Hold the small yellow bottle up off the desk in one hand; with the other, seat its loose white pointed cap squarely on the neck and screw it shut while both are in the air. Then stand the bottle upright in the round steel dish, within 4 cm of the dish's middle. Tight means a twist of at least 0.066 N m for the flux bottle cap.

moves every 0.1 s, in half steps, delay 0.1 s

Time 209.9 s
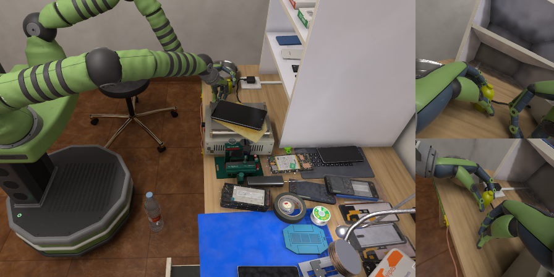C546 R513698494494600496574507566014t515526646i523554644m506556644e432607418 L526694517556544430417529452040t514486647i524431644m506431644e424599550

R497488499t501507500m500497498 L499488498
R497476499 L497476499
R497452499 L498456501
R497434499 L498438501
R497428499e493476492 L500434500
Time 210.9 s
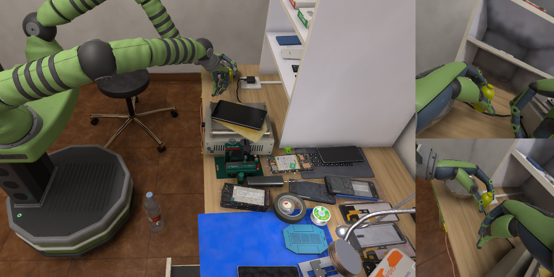C546 R513683494494600496574507566014t515526646i523553643m506556643e431600416 L526681517556545430417529452040t515486647i524431644m506431644e420589551

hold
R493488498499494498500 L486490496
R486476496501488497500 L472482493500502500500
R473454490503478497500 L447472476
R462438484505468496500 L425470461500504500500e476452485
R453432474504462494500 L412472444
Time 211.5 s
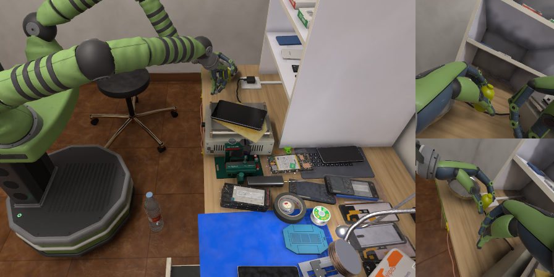C546 R511679494496600496570506571014t515526646i523553643m506556643e430598413 L522678516556544430417529452040t515486647i524431644m506431644e418585551

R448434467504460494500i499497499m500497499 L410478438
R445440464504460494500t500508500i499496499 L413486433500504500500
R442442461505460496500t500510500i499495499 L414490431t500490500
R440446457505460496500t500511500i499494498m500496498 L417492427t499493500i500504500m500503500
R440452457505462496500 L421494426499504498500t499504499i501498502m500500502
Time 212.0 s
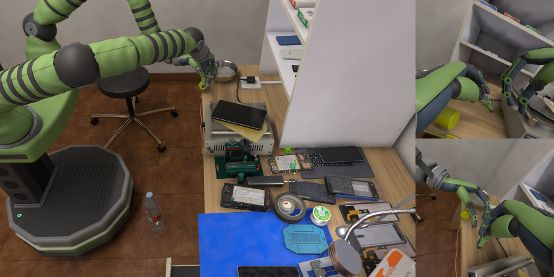C546 R500665487502600499545500590014t514526646i523554644m506557644e426592395 L502674502554544429416529454025t516478648i522440642m506435642e412574546

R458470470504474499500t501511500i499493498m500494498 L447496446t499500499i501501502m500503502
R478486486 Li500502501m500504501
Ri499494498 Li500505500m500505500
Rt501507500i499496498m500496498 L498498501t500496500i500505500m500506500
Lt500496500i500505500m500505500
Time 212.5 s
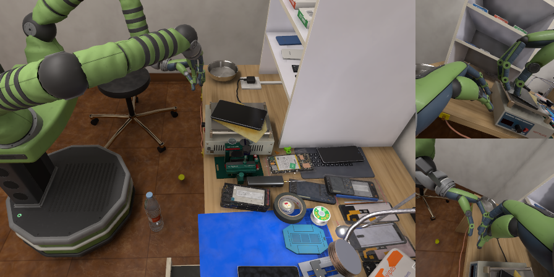C546 R492659481504600502528497596013t514527647i523553644m506556644e423592385 L492673492554544428416529455018t515476647i523444644m506441644e411572542

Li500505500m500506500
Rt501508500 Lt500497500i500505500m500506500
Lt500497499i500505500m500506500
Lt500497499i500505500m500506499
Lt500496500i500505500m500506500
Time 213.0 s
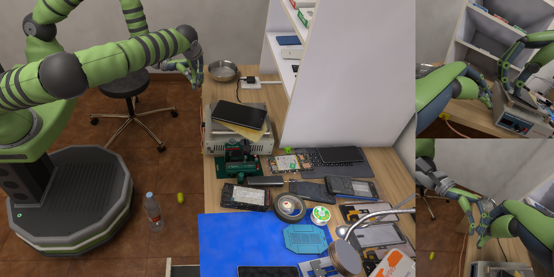C546 R492659481503600502528497596013t514526646i523553644m506556644e423592385 L492673492553544428415529455006t515471647i523451644m506449644e411572542

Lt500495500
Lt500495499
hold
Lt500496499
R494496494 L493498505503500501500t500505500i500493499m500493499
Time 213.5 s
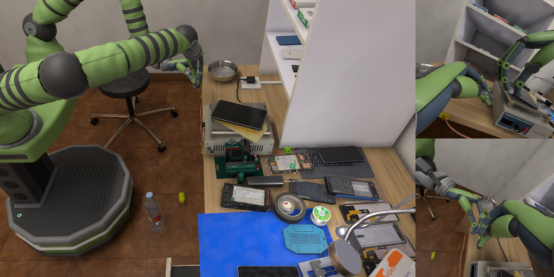C546 R492659481503600502528498596013t514526646i523553644m506556644e423592385 L492673492553544428415529455000t515465646i524455644m506455644e411572542

R488496483 L484498514505500502500t500511501i501487500m500488499
R477492459 L464504530513502506500t500517501i500483500m500483500
R463488430 L441516550523504511500t500519500i499482500m500484500
R453484408 L427534558531506515500t500519499i499483499m500483500
R448484400 L426554554533506516500t500518499i499484500m500483500
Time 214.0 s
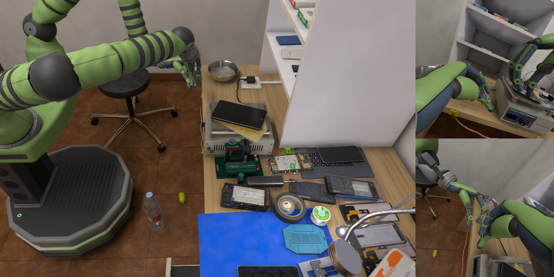C546 R488658472503600502528497596013t514526646i523553644m506556644e417587375 L484676499550553432413529460033t515483647i523434644m506435644e406567545

R448486400 L436574540533508516500i500489500
R448486400t501510500i499495498m500495498e437484418 L448590527534508518500e523522475
R448486400t501511500i499494498e434488421 L458600515534508518500e534534458
R448486400t501512500e431488425 L465604504534506518500e540544446
R453486408e433488437 L474608499533506516500e546552439
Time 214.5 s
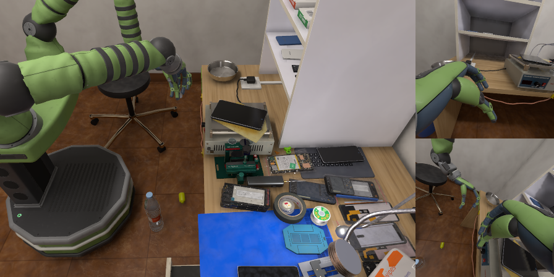C546 R477655451504600502528497596013t514526646i523553644m506556644e404583359 L471693507539574445408527471063t515498646i523421644m506421644e409570542

R458486424e442490448 L478610493533506516500e545558429
R469490443 L483612487533506516500e544564419
R478494461t501509500i499495498 L488612483533506516500e538568410
R488496479t501507500i499496499m499496498 L491612480533506516500
R493496492 L492612477533506516500
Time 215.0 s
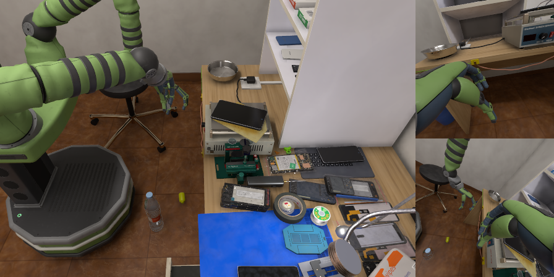C546 R469652434504600502528497596013t515527647i523553644m506556644e391581347 L466723505525591467403520483063t515498646i523420644m506421644e421587522

L494612477533506516500
L496612476533506516500
L499612473535506515500
L500612470535506515500e489594379
L499612468533506516500e477600375
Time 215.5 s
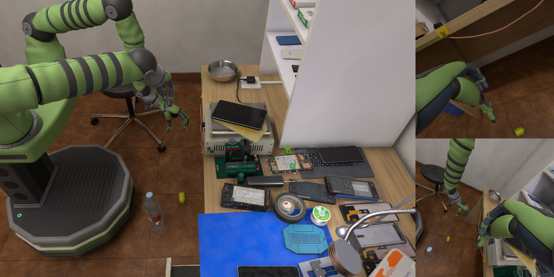C546 R468652433503600502528497596013t515527647i523553644m505556644e390581347 L465748502512599489401511492063t515498646i523420644m506421644e424602503

L500612470533506516500e468610378
L500604470531506515500
L501588474527506512500
L502566480520504508500
L500542487512502504500
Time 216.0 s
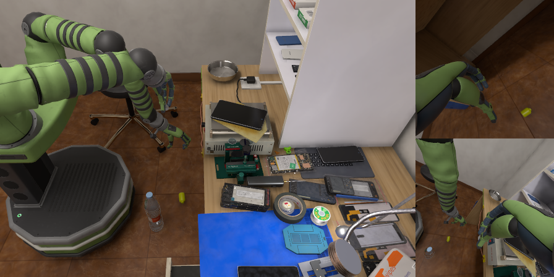C546 R468652433503600502528497596013t515527647i523553644m505556644e391581347 L464773496499599514400499498063t515498646i523420644m506421644e417626478

L500524494507500502500
L499510498
hold
hold
hold
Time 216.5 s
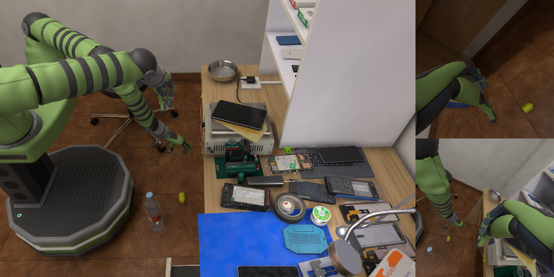C546 R468652433503600502528497596013t515527647i523553644m505556644e391581347 L464779494497598520400497499063t515498646i523420644m506421644e412634471

hold
hold
R498500505 L499500504
hold
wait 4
R498504501e500508500 L498504501e500508500
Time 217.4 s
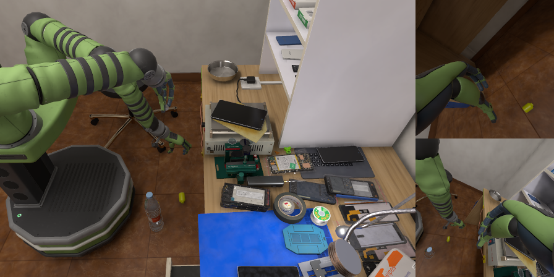C546 R468653434503600502528497596013t515527647i523553644m505556644e391581347 L464779495497598520400497499063t515498646i523420644m506421644e413634471

R498512501t499508500m500497499e502518499 L498512501e500516500
R498522501e502528499 L498522501e500526500
R499528503e502534499 L499530503e500532500
R497536503e500542500 L499538503e500542500
R497544503e500548500 L499546503e500548500
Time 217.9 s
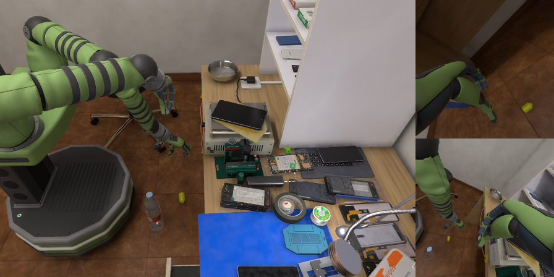C546 R468658434503600502528497596013t514527647i523553644m505557644e391587347 L464785495497598520400497499063t515498646i523420644m506421644e413640471

R499552503e502554499 L500552500e500554500
R498560501e504556499 L500558500e500562500
R499560503e504556499 L500560500e501562502
R498554501e502554499 L498554501e501556502
R499548503e502554499 L500550500e500552500
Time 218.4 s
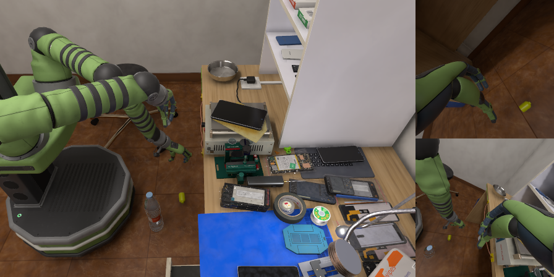C546 R468671434503600502528497596013t514527647i523553644m505557644e391596347 L464797495497598520400497499063t515498646i523420644m506421644e413651471

R498548501e502552499 L500548500e500550500
R499548503t502507500m500496498e502552499 L500548500e500552500
R499548503e502552499 L500548500e500552500
R499546503e500552500 L498546501e500550500
R498546501e500552500 L498548501e500550500
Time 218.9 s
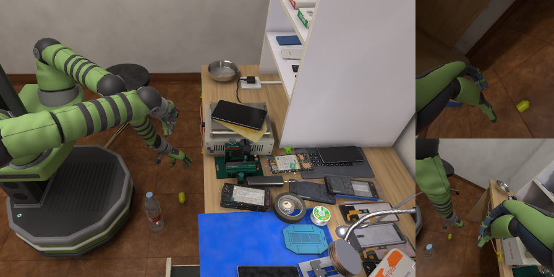C546 R468682434503600502528497596013t515526647i523553644m505556644e391608347 L464809495497598520400497499063t515498646i523420644m506421644e413663471

R498548501e500552500 L498548501e500552500
R498552501e502554499 L500552500e500554500
R499550503e502552499 L501548502e500552500
R497546503e502550499 L501546502e500550500
R497542503e500548500 L500544500e500546500
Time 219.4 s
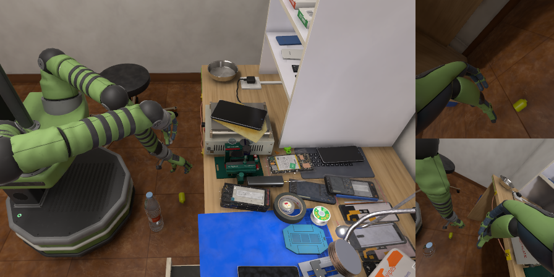C546 R468694434503600502528497596013t515526647i523553644m505556644e391620347 L464821495497598520400497499063t515498646i523420644m506421644e413675471

R498546501e500550500 L500548500e500550500
R498550501e502554499 L498552501e500554500
R498548501e502552499 L498550501e500552500
R499546503e502550499 L500544500e500548500
R499546503e502548499 L500544500e500548500
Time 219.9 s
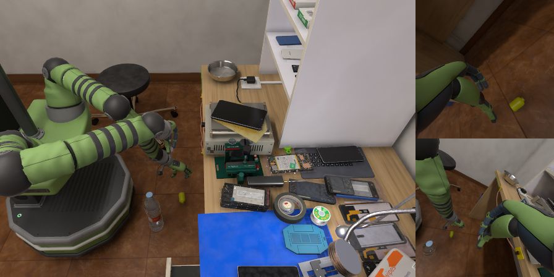C546 R468707434503600502528497596013t515526647i523553644m505556644e391634347 L464833495497598520400497499063t515498646i523420644m506421644e413688471

R499544503e502548499 L500544500e500548500
R498542501t500508500i499495498e500548500 L498544501e501546502
R498546501e500550500 L500548500e501550502
R498548501e500552500 L498548501e500552500
R499550503e502554499 L500550500e500554500
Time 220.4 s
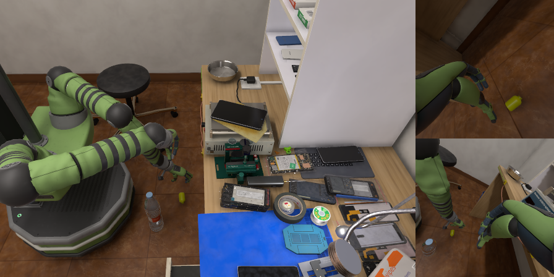C546 R468717434503600502528497596013t514526647i523553644m505556644e391642347 L464843495497598520400497499063t515498646i523420644m506421644e413697471

R499548503e502552499 L500548500e500552500
R498546501e502550499 L501546502e500550500
R498544501e500548500 L498544501e500548500
R498546501e500550500 L498546501e500548500
R499548503e502552499 L500550500e500552500
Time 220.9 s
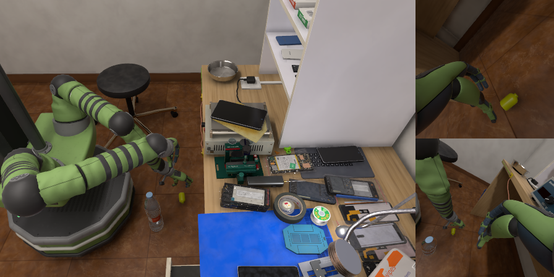C546 R468729434503600502528497596013t514526647i523553644m505556644e391656347 L464856495497598520400497499063t515498646i523420644m506421644e413711471

R501546502e502550499 L500546500e500550500
R498540501e500548500 L500542500e500544500
R498534501e498546501 L500534500e500536500
R498526501e498538501 L500528500e500530500
R499518503e500526500 L500518500
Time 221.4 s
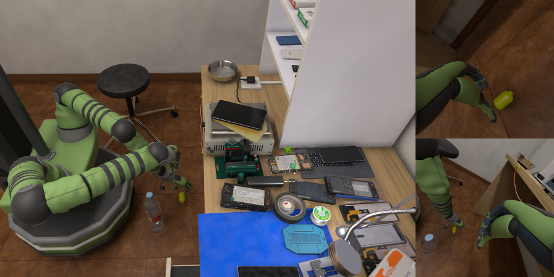C546 R468738434503600502528497596013t514526647i523553644m505556644e391665347 L464865495497598520400497499063t515498646i523420644m506421644e413719471

R498510501
R498504501
hold
hold
hold
L500506500t500501499m500501500
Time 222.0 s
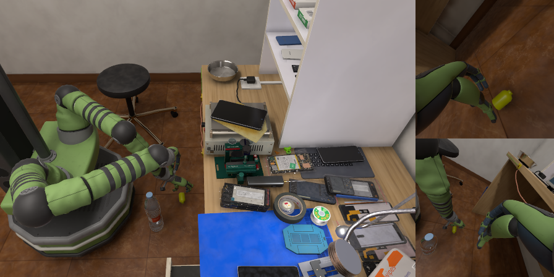C546 R468740434503600502528497596013t514526647i523553644m505556644e391668347 L464866495497598520400497499063t515498646i523420644m506421644e413721471

L501530496i500501500
L503558490t500496501i500503500m500502500
L504580488t500498500i500502500
L502586489t500497501i500502500
L502570493t500493501i500504499m500503499
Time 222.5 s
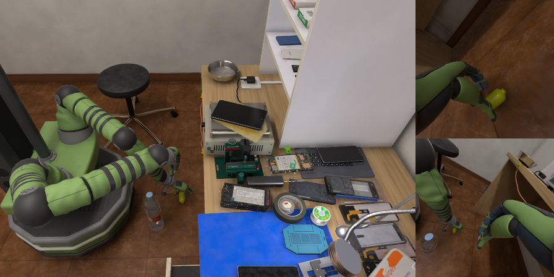C546 R468740434503600502528497596013t514526647i523553644m505556644e391668347 L465878493497598520400497499059t515496646i523423644m506422644e412731471

L501548497t500499500i500500501m500500499
L500522500t500502499i500499500m500499500
L498510501
Lt500497500i500502500m500502500
L498504501t500495501i500504501m500505501
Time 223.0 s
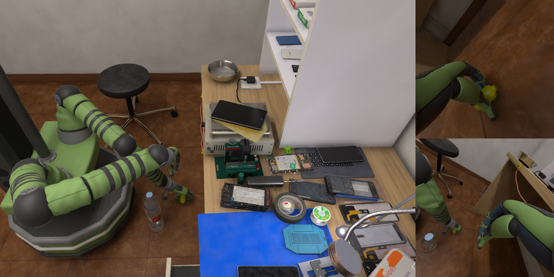C546 R468740434503600502528497596013t514526647i523553644m505556644e391668347 L465886493498598520400498499056t515495646i523425643m506422643e410741471

Lt500495500m500505500
Lt499500500m500505500
Lt500501500i501504500m500505500
Lt500502500i501505500m500505500
Lm500505500
